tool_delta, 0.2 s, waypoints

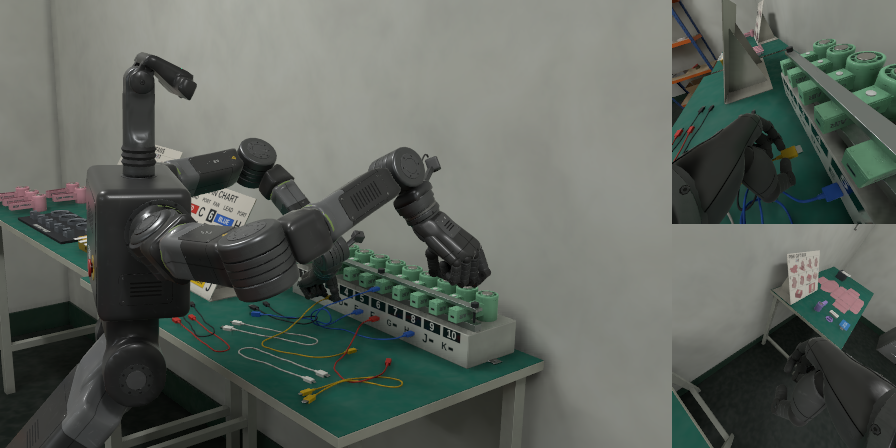R 208 453 1382, 5 96 29, 86 10 -50, 11, tips 17 29 106, 17 66 108, 6 43 74, -10 40 65, -21 39 60. L -8 721 2062, 28 92 28, 65 3 -76, 4, tips 18 -33 106, 18 -60 108, 6 -45 64, -10 -43 57, -22 -41 52. Base. Camera 776, 0 25 97, 100 -1 0

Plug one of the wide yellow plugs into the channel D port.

R500500500t500500499i500500500m500500500r500500500l500500500 L503497523500501500496t500495497i501507496m500500500r500500499l500500499 B500500500
